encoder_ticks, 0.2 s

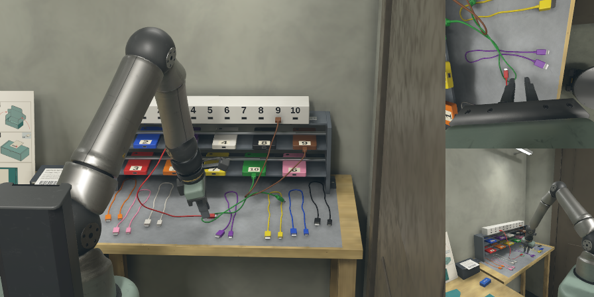R joints 29 41 15 112 -60 16 122, 560 -184 56, 29 -19 -94, -96 -12 -27, 20. Torso joints 587. Camera -1127 -412 978, 91 9 -40, 9 -100 -3
2380,2515,2214,3317,1363,2233,3431,20,587

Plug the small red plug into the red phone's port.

2341,2556,2177,3276,1363,2229,3481,20,588
